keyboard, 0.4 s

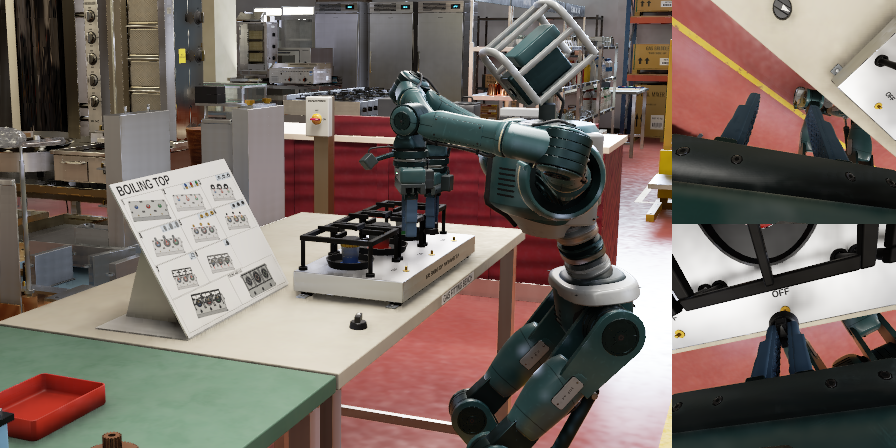R 223 408 2208, -1 100 0, 40 1 92, 10. L 142 350 1838, 1 100 0, -4 0 100, 53. Base. Camera 1362, 0 18 98, 100 0 0

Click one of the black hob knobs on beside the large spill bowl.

R> d2 f31 x10
